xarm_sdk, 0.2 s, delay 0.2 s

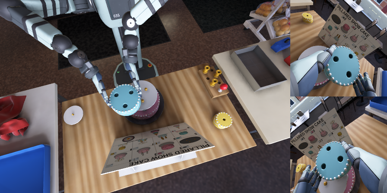R 566 -99 264, 22 90 -37, 68 -42 -60, 25, tips 46 87 63, 23 121 81, 4 129 86, -15 120 83. L 568 -70 267, 51 -77 -37, -51 -62 59, 25, tips 46 -87 63, 22 -121 81, 3 -129 85, -15 -122 81. Base. Camera 864 -10 799, -40 4 -91, 22 97 -5
right.set_servo_cartesian([566.0, -98.8, 263.5, -121.6, -45.2, 9.7])
right.set_gripper_position(261)
right.move_thumb(46.3, 87.4, 62.7)
right.move_index(22.7, 120.8, 80.9)
right.move_middle(3.6, 128.7, 86.1)
right.move_ring(-14.8, 120.3, 83.2)
left.set_servo_cartesian([568.1, -70.4, 267.5, 122.2, -45.4, 9.3])
left.set_gripper_position(268)
left.move_thumb(46.4, -87.0, 62.5)
left.move_index(22.4, -120.7, 81.2)
left.move_middle(3.3, -129.4, 85.0)
left.move_ring(-15.3, -121.9, 80.8)
base.move(0.0, 0.0, 0.0)

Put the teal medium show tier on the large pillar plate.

right.set_servo_cartesian([563.9, -88.2, 266.0, -118.8, -45.6, 10.0])
right.set_gripper_position(99)
right.move_thumb(46.4, 87.4, 62.7)
right.move_index(22.7, 111.9, 90.8)
right.move_middle(3.6, 116.4, 97.4)
right.move_ring(-13.1, 114.8, 88.7)
left.set_servo_cartesian([567.9, -82.7, 268.9, 119.3, -45.2, 9.5])
left.set_gripper_position(113)
left.move_thumb(46.5, -87.0, 62.6)
left.move_index(22.4, -114.2, 87.3)
left.move_middle(3.2, -120.4, 94.0)
left.move_ring(-13.4, -115.0, 88.4)
base.move(-49.3, 41.7, 3.1)
